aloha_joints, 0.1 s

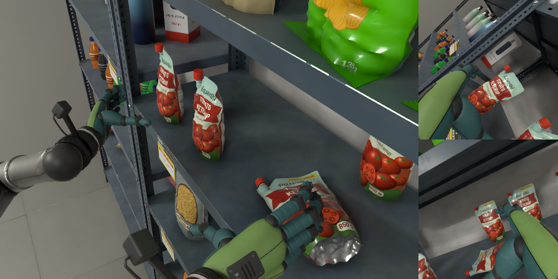R joints 71 22 -33 127 29 -81 100, 511 -4 1402, 46 84 -29, 86 -34 38, 96, tips 15 -36 106, 21 130 107, 4 131 108, -13 131 105, -30 123 86. L joints 36 69 -7 140 5 -100 148, 477 430 1346, 100 5 2, 5 -100 -1, 96, tips 15 36 106, 21 -130 107, 4 -130 108, -12 -131 104, -30 -124 85. Camera 301 -336 1800, 33 74 -59, 91 -42 -2
[0.622, 1.208, -0.129, 2.449, 0.094, -1.739, 2.577, 1.00, 0.015, 0.036, 0.106, 0.021, -0.130, 0.107, 0.004, -0.130, 0.108, -0.012, -0.131, 0.104, -0.030, -0.124, 0.085, 1.240, 0.378, -0.568, 2.212, 0.500, -1.420, 1.752, 1.00, 0.015, -0.036, 0.106, 0.021, 0.130, 0.107, 0.004, 0.131, 0.108, -0.013, 0.131, 0.105, -0.030, 0.123, 0.086]

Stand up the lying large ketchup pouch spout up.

[0.420, 1.296, 0.136, 2.455, 0.229, -1.722, 2.576, 1.00, 0.015, 0.036, 0.106, 0.021, -0.129, 0.108, 0.004, -0.130, 0.109, -0.012, -0.131, 0.105, -0.031, -0.126, 0.084, 1.324, 0.359, -0.636, 2.122, 0.533, -1.501, 1.681, 1.00, 0.015, -0.036, 0.106, 0.021, 0.129, 0.107, 0.004, 0.131, 0.108, -0.013, 0.131, 0.104, -0.031, 0.125, 0.084]
